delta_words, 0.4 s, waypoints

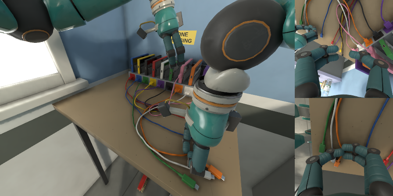R 99 244 141, 0 100 1, 28 0 96, 0, tips 0 -8 129, 12 3 131, -12 4 130. L 86 97 337, 30 94 -16, 4 16 99, 23, tips 0 20 130, 12 -20 131, -12 -19 131. Base. Head 29 32. Camera 252, 0 53 85, 100 0 0

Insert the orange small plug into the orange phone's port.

R left 11 up 45 away 18 tipaway 7 ccw 7 tipright 7 open 1t500510493i500492495m500492495 L right 0 close 1t500500500i500500500m500500500 B500500500
